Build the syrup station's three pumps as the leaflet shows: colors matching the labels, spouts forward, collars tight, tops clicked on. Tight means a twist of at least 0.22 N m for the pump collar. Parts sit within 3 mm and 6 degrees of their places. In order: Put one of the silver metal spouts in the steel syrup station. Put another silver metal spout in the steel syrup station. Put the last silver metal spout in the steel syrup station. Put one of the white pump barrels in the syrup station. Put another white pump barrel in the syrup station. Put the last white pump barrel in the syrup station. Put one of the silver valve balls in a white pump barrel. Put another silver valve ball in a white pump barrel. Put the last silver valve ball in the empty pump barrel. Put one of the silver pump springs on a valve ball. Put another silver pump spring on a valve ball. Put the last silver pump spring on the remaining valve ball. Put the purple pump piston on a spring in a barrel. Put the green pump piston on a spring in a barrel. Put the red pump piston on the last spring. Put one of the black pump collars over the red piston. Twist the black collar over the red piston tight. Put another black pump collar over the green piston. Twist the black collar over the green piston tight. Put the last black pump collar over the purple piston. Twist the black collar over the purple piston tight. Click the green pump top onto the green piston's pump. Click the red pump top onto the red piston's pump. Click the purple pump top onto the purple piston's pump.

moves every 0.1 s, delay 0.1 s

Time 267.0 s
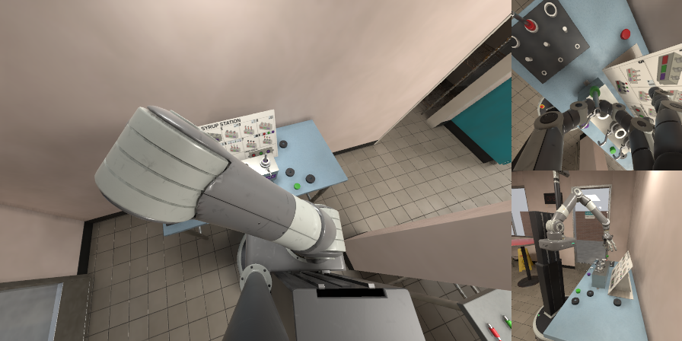C563 R442675345505599516537483591006t500485675i530597676m500514677r470597676e476544270 E500563

R562481508503499497500i500498501
R562484508503499497500
R559490508503500498500
R554497507502500498500
R541508506502500498500
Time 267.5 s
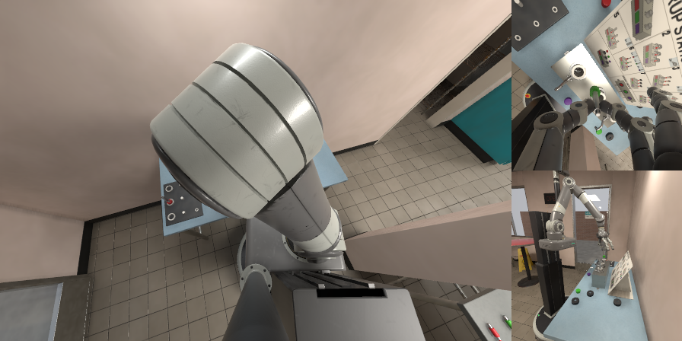C563 R475667348507597522536477590006t500485675i530595677m500514677r470596676e497531269 E500563

R527517504
R513518502
R504514501
R501507500
R500502500
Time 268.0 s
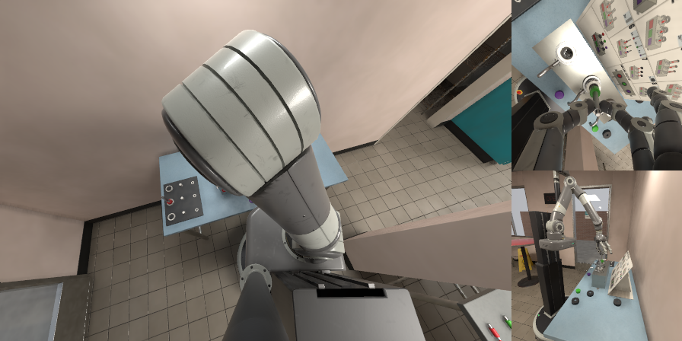C563 R486674350509597523535475590006t500485675i530595677m500514677r470595676e497531273 E500563

hold
hold
hold
R500501500501500500500
R499504500502500500500
R499505500502500500500
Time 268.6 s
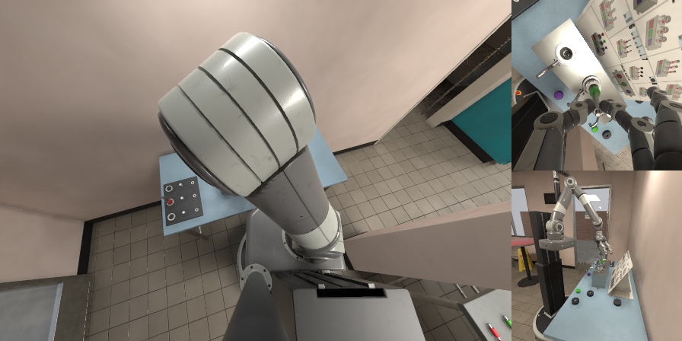C563 R486675350509597524535474590006t500485675i530595677m500514677r470596676e496531273 E500563

R499505500
R500505500
R500503501499500500500
R501501502497500501500
R502500504495500502500
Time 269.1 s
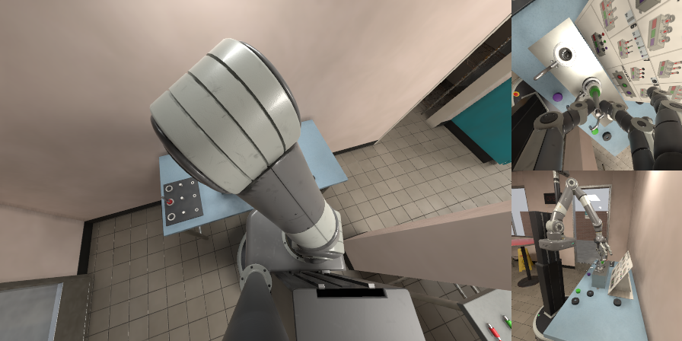C563 R485678350509597524535474590006t500485675i530595677m500514677r470596676e494533274 E500563

R503500506493500503500
R503500506492500503500
R502499506493500503500
R502499506493500503500
R502500506494500503500
